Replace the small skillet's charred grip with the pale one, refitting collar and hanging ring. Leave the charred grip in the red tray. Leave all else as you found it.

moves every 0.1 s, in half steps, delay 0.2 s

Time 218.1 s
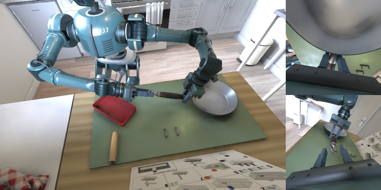C552 R504621347596528504518449416042e381597367 L544636351473596499504500400025e568598424

R500500500600528505500
R500500500599528507500e506468500 Le501500498
R500500500599528507500
R502500501600528505500
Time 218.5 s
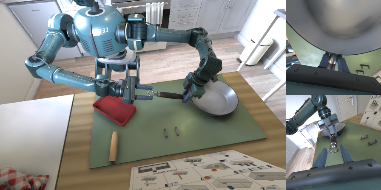C552 R504621347596527504498522402042e381592367 L544636351473596499504500400025e568598424

R501500503602528506500
R500500500602528506500
R500500500600528505460
R500500500600528505460
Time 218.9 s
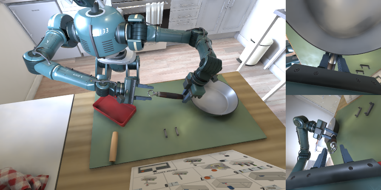C552 R504621348596528504479581446042e383586367 L544636351473596499504500400025e568598424

R500500500586522506460e511472505
R500500500516504503500
R500500500441484497500
R500500500405474495500
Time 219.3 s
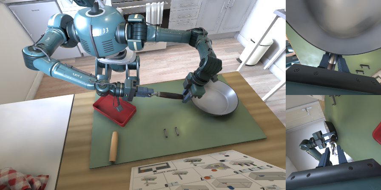C552 R504621347596528504472596509019e385581368 L544636351473596499504500400025e568598424

R498500499398472494500
R498500499399472492500
R498500499399472492500
R499498497399472492500
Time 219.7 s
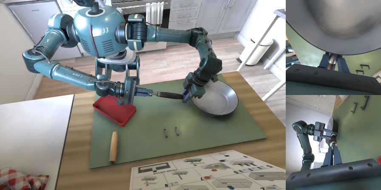C552 R504621348596528504479579442005e383585368 L544636351473596499504500400025e568598424

R501498498399472492500e494518500
R500498500399472492500
R500498500400472490500
R497496501400472490500
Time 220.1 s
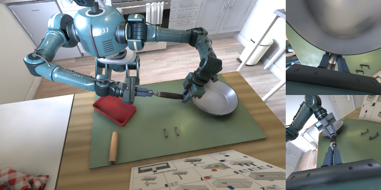C552 R504622347596529504499517401005e382589367 L544636351473596499504500400025e568597424

R497496501400470490500
R496496500402470491500
R494496500402470491500
R493496501402470491500
